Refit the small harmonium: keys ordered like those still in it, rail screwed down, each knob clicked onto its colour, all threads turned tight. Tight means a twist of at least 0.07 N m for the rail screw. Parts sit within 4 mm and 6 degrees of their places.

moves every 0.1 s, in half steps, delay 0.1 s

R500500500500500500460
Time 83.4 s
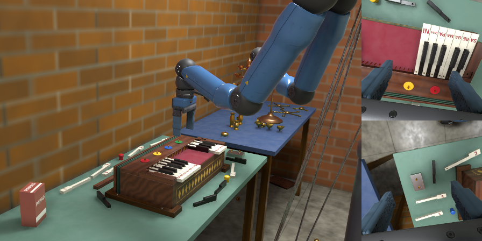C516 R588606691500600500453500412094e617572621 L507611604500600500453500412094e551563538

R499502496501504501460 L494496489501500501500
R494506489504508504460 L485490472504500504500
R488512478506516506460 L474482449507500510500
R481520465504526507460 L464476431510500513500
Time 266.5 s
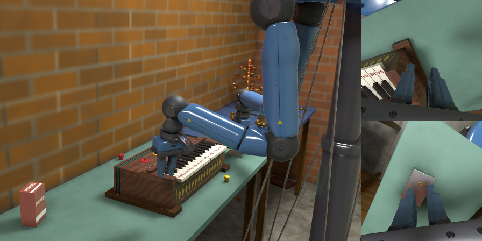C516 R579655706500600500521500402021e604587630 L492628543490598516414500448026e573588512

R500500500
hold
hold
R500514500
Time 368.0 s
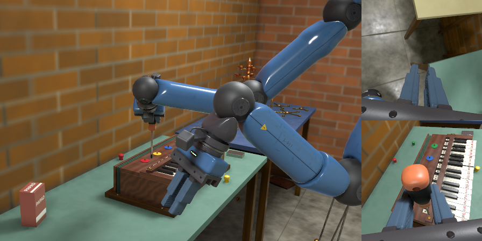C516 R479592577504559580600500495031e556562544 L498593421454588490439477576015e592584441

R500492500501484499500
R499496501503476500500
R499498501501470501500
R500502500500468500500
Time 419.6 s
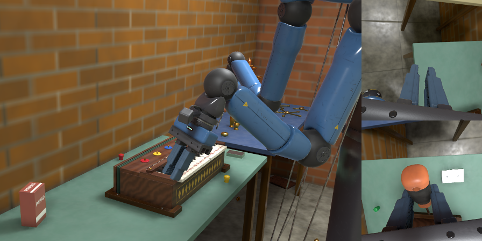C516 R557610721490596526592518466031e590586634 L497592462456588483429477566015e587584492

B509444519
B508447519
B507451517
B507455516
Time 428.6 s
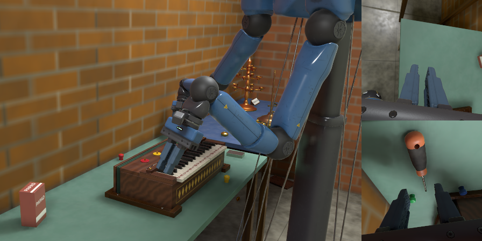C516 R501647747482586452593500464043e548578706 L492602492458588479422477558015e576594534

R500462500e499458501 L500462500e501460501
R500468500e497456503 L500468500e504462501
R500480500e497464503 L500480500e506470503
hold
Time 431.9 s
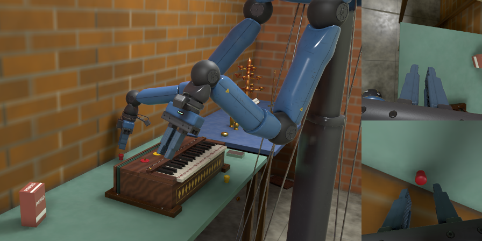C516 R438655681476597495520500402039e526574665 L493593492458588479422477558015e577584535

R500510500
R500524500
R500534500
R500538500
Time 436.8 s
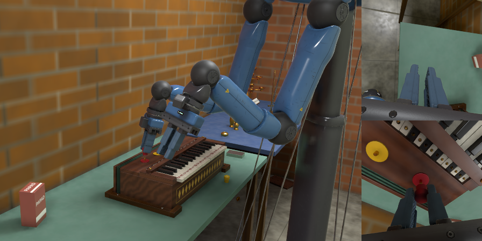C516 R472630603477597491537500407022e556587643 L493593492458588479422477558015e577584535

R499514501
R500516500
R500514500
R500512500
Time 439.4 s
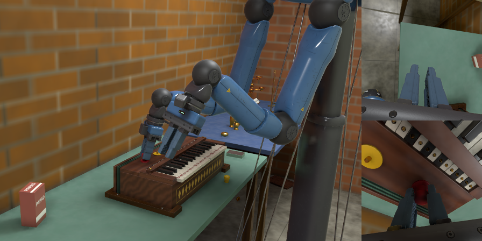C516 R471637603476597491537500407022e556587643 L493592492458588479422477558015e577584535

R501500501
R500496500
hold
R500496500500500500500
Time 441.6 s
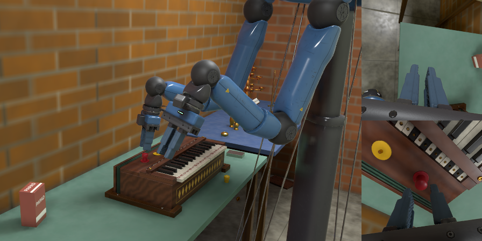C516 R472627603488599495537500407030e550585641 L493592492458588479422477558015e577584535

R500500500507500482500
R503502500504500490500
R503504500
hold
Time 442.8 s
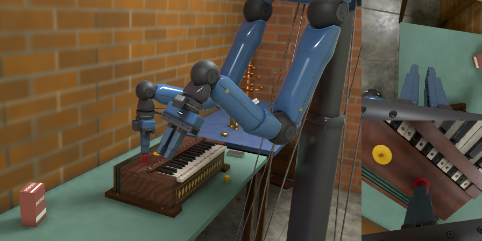C516 R472632603500600500537500407000e543582637 L492593492458588479422477558015e577584535

R501504501
hold
hold
R500508500
R500514500
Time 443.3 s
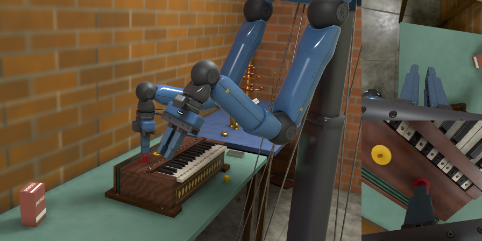C516 R472632603500600500537500407000e543582637 L493593492458588479422477558015e577584535

R501520501
R501524501
hold
hold
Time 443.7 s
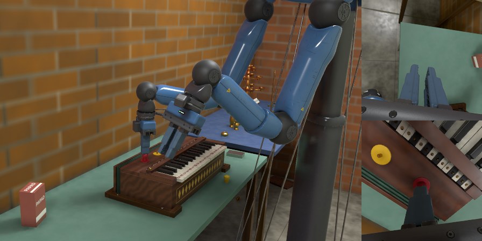C516 R472632603499600500537500407000e543582637 L493592492458588479422477558015e577583535

R501530501
R501534501
R501536501
hold
hold
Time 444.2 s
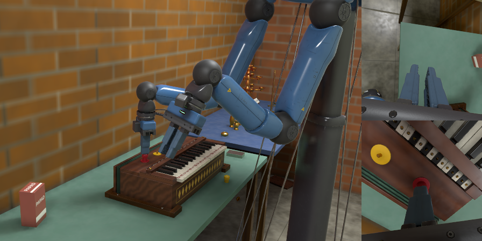C516 R472633603499600500537501407000e543582637 L494592492458588479422477558015e577583535

hold
R501516501
R501500501
R501484501
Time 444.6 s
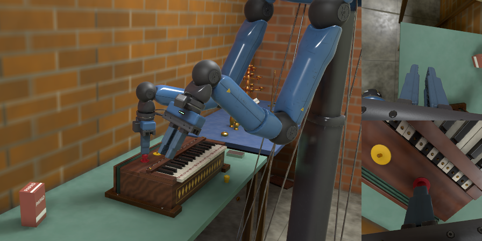C516 R472633603500600500537500407000e543582637 L493593492458588479422477558015e577584535

R501472499
R503478500
R504490501
hold
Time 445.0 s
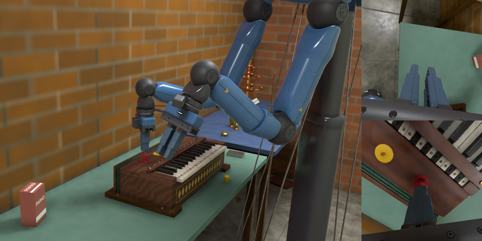C516 R472629603500600500537500407000e543582637 L492592492458588479422477558015e577584535

hold
hold
hold
R500500500
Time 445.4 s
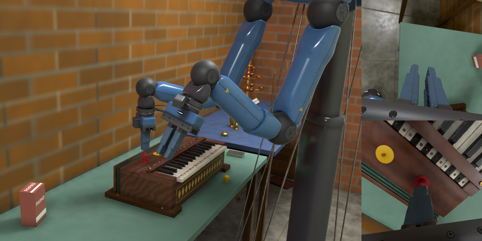C516 R472629603500600500537500407000e543582637 L492593492458588479422477558015e577584535

R500500500
hold
hold
hold
R500494503
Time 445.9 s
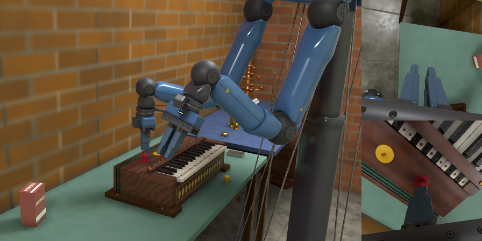C516 R472629603500600500537500407000e543582637 L493592492458588479422477558015e577584535

R500486511
R502486533500502500500
R502492555500504500538
R501500579500504500500
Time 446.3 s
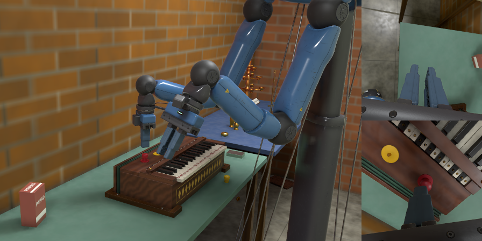C516 R472627606500600500537500407000e543583638 L492593492458588479422477558015e577584535

R501508596500504500500
R503512603500504500500
R503514603500504500500
R501512602501504501500
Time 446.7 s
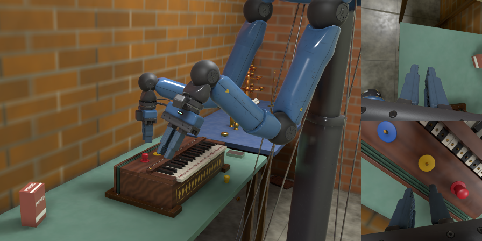C516 R472628626500600500534500406033e548585646 L492593492458588479422477558015e577584535

R503512600501504501500
R504512602501504499500
R501512602501506499500
R501516602501506501500
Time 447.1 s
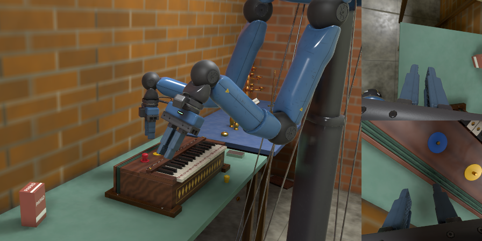C516 R473631649500600499531499405038e551586652 L493593492458588479422477558015e577584535

R503520600501504501500
R503526598501504499500
R501530596501504499500
R501536596501504501500
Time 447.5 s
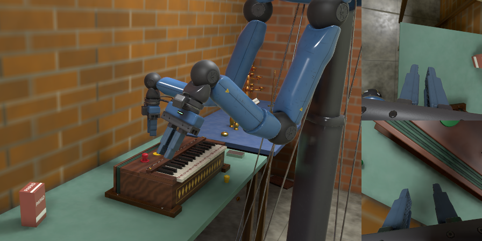C516 R474635672500600499527499404038e551586657 L493592492458588479422477558015e577584535

R500538595501504501500
R501538593501504501500
R503538595501504501500
R501540593503504500500
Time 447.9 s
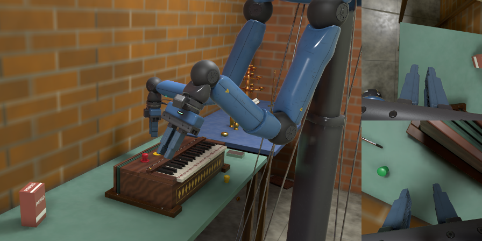C516 R474644693500600499524499403038e548585663 L493593492458588479422477558015e577584535

R500538586501504499500
R501532568500504500500
R501528548
R500520525
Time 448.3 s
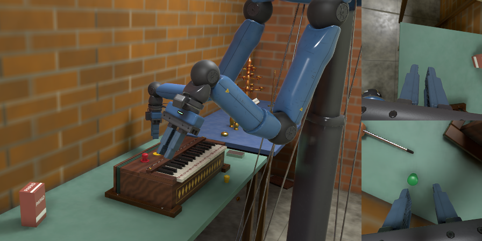C516 R475652712500600499521499402038e543581672 L492592492458588479422477558015e577584535

R499510510
R500506500
hold
hold
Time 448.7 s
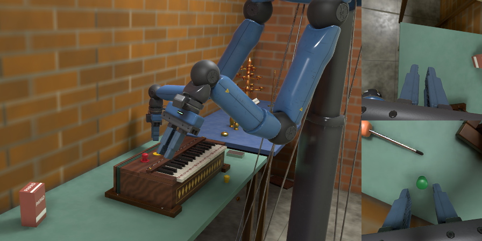C516 R475655715500600499521499402038e541580674 L493593492458588479422477558015e577584535

hold
R500510500
R500524500500502500500
R500534500
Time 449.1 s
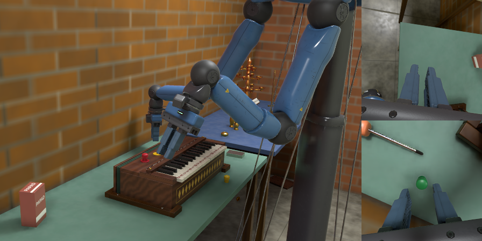C516 R475657715500600500521500402038e541580674 L493593492458588479422477558015e577584535

R499536499
R499534499501500501500
R500528500
R501518501
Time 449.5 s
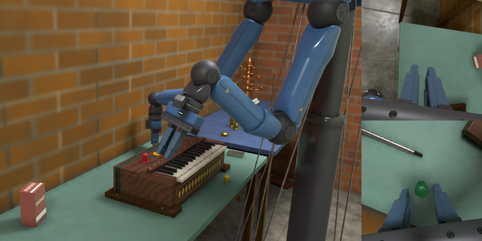C516 R475664715500600500520500402038e539579675 L492593492458588479422477558015e577584535

R501508501
R500504500
hold
hold
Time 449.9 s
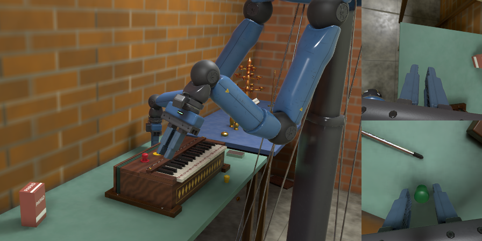C516 R475667715500600500520500402038e538578676 L493593492458588479422477558015e577584535

hold
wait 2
R503498500
hold
hold
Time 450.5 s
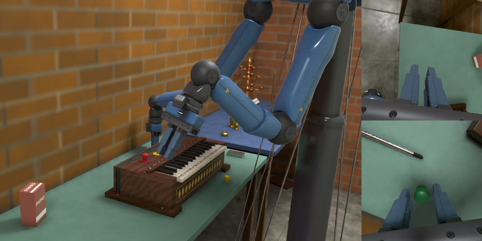C516 R475667715500600500520500402038e538578676 L492593492458588479422477558015e577584535

hold
R500498500500500500462
hold
R500500500
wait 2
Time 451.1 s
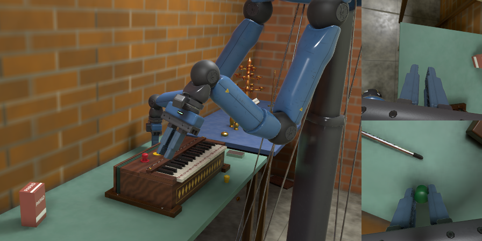C516 R475667715500600500520500402023e538579676 L493593492458588479422477558015e577584535

hold
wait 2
R500488500
R501476499
R504462493
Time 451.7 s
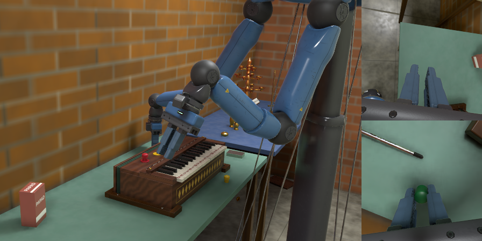C516 R475665715500600500520500402022e539579675 L492593492458588479422477558015e577584535

R510450481
R518440467500496500500
R528436454
R533432443499494499500
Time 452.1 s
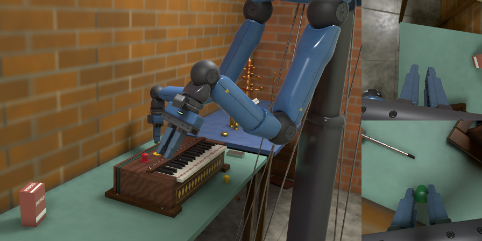C516 R478654710499600501522501402022e545583670 L492593492458588479422477558015e577584535

R534430436499494499500
R534430436499494499500
R536432437499494499500
R537440433499494499500
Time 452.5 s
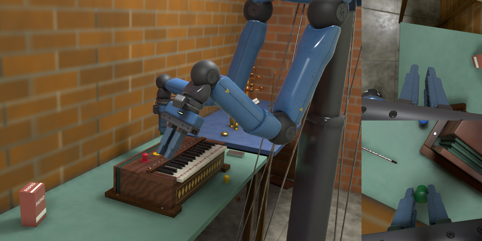C516 R485638696499600501526501403022e556587662 L493593492458588479422477558015e577584535

R540454427499494499500
R544470420499492499500
R547484414500492500500
R547492414500492500500
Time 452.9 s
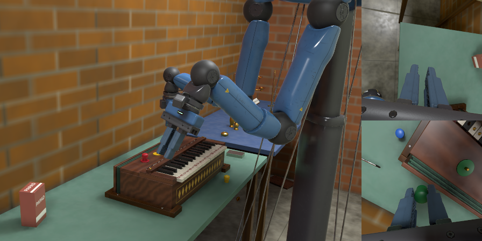C516 R494629679500600501531501405022e567589656 L492593492458588479422477558015e577584535

R544498420499492499500
R534504436499494499500
R523508456
R514510477497498500500
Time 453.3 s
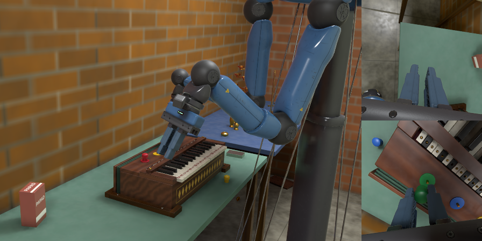C516 R502629664500600501535501407022e579589652 L493593492458588479422477558015e577584535

R504510493
hold
hold
hold
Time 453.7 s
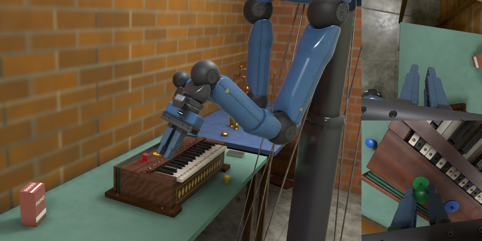C516 R503630661500600500536500407022e581589652 L492593492458588479422477558015e577584535

R500508500
R499516501
R500516503
R501512501
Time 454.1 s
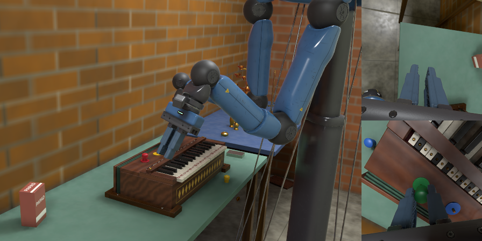C516 R503633662500600500536500407022e581589652 L493593492458588479422477558015e577584535

R500512500501500501500
R500512500
R500510500
R501510499
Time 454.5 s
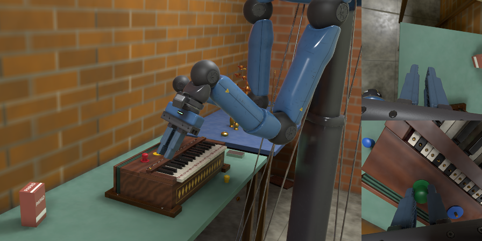C516 R503635662499600500536501407022e582589652 L493593492458588479422477558015e577584535

hold
hold
R500508500
R500514500
R500518500
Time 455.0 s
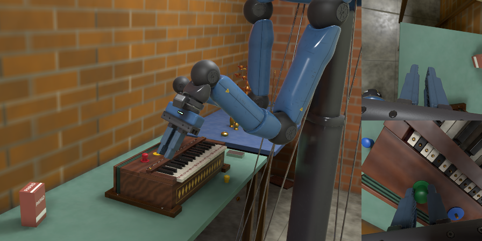C516 R503636662499600500536501407022e582589652 L493592492458588479422477558015e577584535

R500524500
hold
hold
hold
